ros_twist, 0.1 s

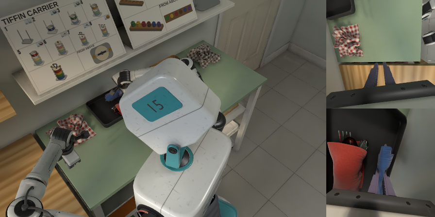R 658 -440 817, 46 -29 -84, 83 -20 53, 12. L 526 84 902, 25 -7 -97, -93 27 -26, 18. Base. Camera -133 433 1942, 34 -58 -74, -86 -51 0

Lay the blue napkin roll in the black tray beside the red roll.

right_twist: {linear: {x: 0.018, y: -0.009, z: -0.014}, angular: {x: 0.05, y: -0.05, z: 0.05}}
right_gripper: {position: 0.010}
left_twist: {linear: {x: 0.000, y: 0.000, z: 0.000}, angular: {x: 0.00, y: 0.00, z: 0.00}}
left_gripper: {position: 0.018}
cmd_vel: {linear: {x: 0.000, y: 0.000}, angular: {z: 0.00}}
